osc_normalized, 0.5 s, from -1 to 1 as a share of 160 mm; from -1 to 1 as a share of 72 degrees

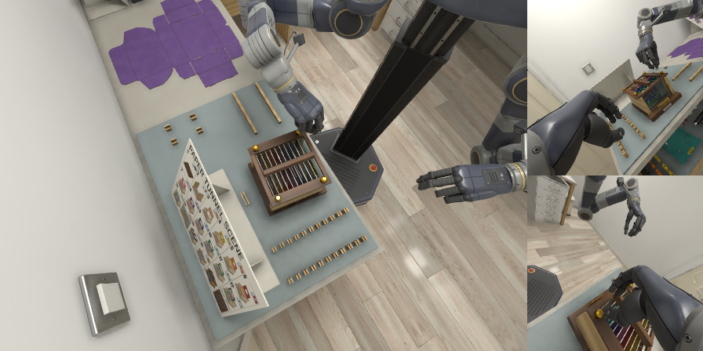R 316 -199 219, 2 13 -99, 16 98 13, 26, tips 15 26 124, 24 67 126, 6 67 125, -10 40 66, -21 39 59. L 344 132 244, 19 -43 -88, -50 73 -47, 15, tips 15 -32 125, 23 -62 125, 6 -62 125, -10 -40 66, -21 -40 59. Base. Camera 684 -125 813, -28 -17 -94, -48 88 -1

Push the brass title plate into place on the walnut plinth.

[-0.108, -0.107, 0.106, 0.000, 0.000, 0.000, 0.46, 0.000, 0.000, 0.000, 0.000, 0.000, 0.000, 0.000, 0.000, 0.000, 0.000, 0.000, 0.000, 0.000, 0.000, 0.000, -0.031, -0.344, -0.236, -0.125, -0.063, -0.006, 1.00, 0.008, -0.058, -0.017, -0.004, 0.034, -0.010, -0.003, 0.026, -0.008, 0.000, 0.000, -0.007, -0.003, 0.003, -0.006, 0.000, 0.000, 0.000]
